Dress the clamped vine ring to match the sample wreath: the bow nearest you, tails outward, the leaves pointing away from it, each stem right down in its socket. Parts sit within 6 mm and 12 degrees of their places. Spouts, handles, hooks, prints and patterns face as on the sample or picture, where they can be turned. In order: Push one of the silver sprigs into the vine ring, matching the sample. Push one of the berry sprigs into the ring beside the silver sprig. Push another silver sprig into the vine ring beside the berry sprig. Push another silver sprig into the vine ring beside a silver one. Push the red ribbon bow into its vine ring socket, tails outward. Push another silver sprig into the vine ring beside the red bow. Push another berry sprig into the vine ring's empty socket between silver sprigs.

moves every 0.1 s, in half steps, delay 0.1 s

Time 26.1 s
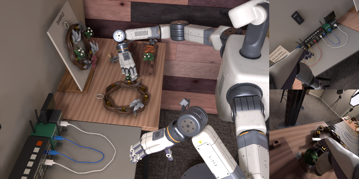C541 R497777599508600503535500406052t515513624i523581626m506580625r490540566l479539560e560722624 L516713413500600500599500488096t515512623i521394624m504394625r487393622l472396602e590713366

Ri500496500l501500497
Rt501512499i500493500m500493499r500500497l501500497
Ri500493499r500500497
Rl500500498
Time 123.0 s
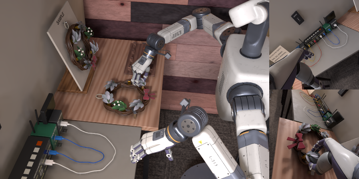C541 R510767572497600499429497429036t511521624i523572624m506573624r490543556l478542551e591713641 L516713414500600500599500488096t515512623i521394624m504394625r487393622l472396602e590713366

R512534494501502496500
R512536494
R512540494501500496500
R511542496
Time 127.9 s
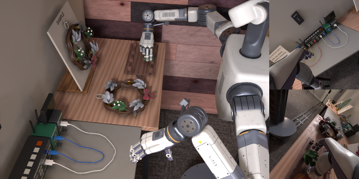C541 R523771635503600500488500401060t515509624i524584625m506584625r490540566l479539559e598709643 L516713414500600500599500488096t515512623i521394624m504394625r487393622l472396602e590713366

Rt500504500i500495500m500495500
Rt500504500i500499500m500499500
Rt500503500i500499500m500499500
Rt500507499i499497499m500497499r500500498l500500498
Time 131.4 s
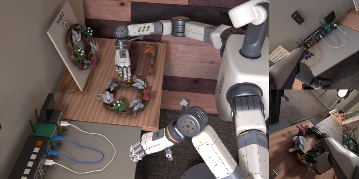C541 R491763582500600501513501401040t515520624i524575625m506575625r490542557l478542552e561717626 L516713414500600500599500488096t515512623i521394624m504394625r487393622l472396602e590713366

R501512498r500501499l500500499
R503512500
R504514501500502500500
R506514502
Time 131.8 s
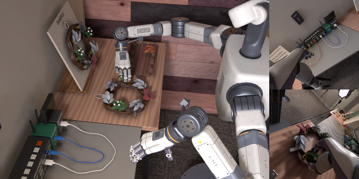C541 R491766581501600501514501401037t516522624i524573625m506573625r490543556l478542551e561718625 L516713414500600500599500488096t515512623i521394624m504394625r487393622l472396602e590713366

R506516502500502500500
R508520503500502500500
R509522502501504498500
R510526503
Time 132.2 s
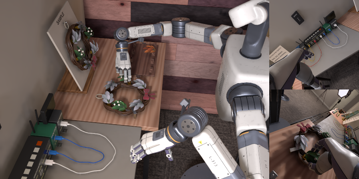C541 R491766581500600501513501401036t514522624i524573625m506573625r490543556l478542551e562718626 L516713413500600500599500488096t515512623i521394624m504394625r487393622l472396602e590713366

R510530503501502498500
R511532506501502498500
R511532506
R512536507501502496500
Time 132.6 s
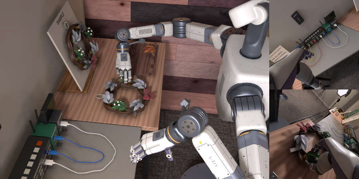C541 R491768581499600501511501401036t510522623i524572625m505573625r490543556l478542551e563719626 L516713413500600500599500488096t515512623i521394624m504394625r487393622l472396602e590713366

R511538506
R511540506
R511540506
R511540506
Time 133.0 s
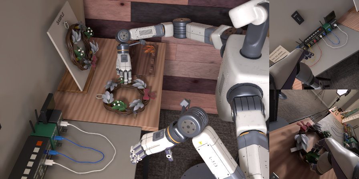C541 R492770581499600501510501400036t509522623i524571625m505574625r490543556l478542551e563720626 L516713413500600500599500488096t515512623i521394624m504394625r487393622l472396602e590713366

R511540506
R511540506
R512540507
R515542507501502496500
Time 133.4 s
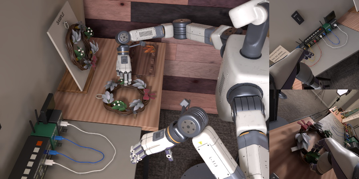C541 R492772581499600501510501400036t509522623i524571625m505573625r490543556l478542551e564721626 L516713413500600500599500488096t515512623i521394624m504394625r487393622l472396602e590713366

hold
hold
R511538506t510537488i498483496m500482494
R505518504502498494500t505519496i499492498m500491498
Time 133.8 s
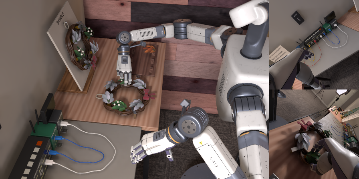C541 R492772581498600500508500400036t507521623i524571624m505573624r490543556l478542551e564721627 L516713413500600500599500488096t515512623i521394624m504394625r487393622l472396602e590713366

R500496500t500499500i500501500m500500501
R500494500t500498500i500502500m500502500
R499494502t500497500i500504500m500504500
Rt503489500i500511501m500511500r500498502l501499502
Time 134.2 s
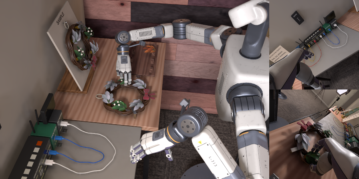C541 R492771581501600501509501400041t507518623i524573625m505575625r490543556l478542551e563721626 L516713414500600500599500488096t515512623i521394624m504394625r487393622l472396602e590713366

Rt506477500i500524500m500523499r500497504l500499503
Rt506482500i500519500m501518499r500498507l501497504
R500498500t504491501i500509500m501508500l501499505
R501476498t502500501m501499501r500500503
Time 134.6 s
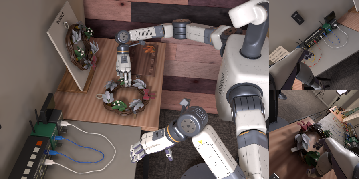C541 R492771581501600501509501400080t512500624i524594625m506595625r490540560l478540554e563721626 L516713414500600500599500488096t515512623i521394624m504394625r487393622l472396602e590713366

R504446498t502502501i500498500m500497501r500500502l500500503e503474510
R510408497r500500502e503460515
R518386499r500500502l500500502e508454519
R522380497r500500502e509458517
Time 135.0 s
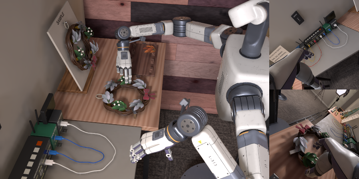C541 R493762581501600501509501400079t515500625i524593625m506594625r490540564l478539558e563717627 L516713414500600500599500488096t515512623i521394624m504394625r487393622l472396602e590713366

R524388499e509462515
R520414498e501466508
R513436500
R506466499
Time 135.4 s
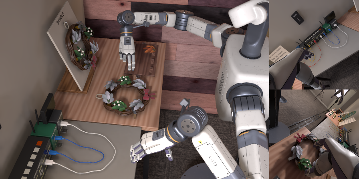C541 R497741581500600501509501400079t515500625i524593625m506594625r490540566l478539559e565709630 L516713414500600500599500488096t515512623i521394624m504394625r487393622l472396602e590713366

hold
hold
hold
hold
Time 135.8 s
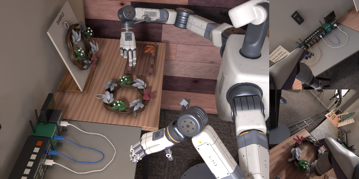C541 R497737580501600501509501400079t515500625i524593625m506594625r490540566l478539559e565707631 L516713414500600500599500488096t515512623i521394624m504394625r487393622l472396602e590713366

R500500500
hold
hold
hold
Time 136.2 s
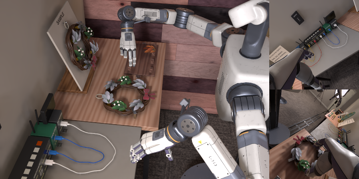C541 R497737580501600501509501400079t515500625i524593625m506594625r490540566l478539559e565707631 L516713414500600500599500488096t515512623i521394624m504394625r487393622l472396602e590713366

hold
hold
hold
hold
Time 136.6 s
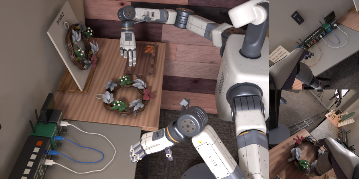C541 R497737580501600501509501400079t515500625i524593625m506594625r490540566l478539559e565707631 L516713414500600500599500488096t515512623i521394624m504394625r487393622l472396602e590713366

done
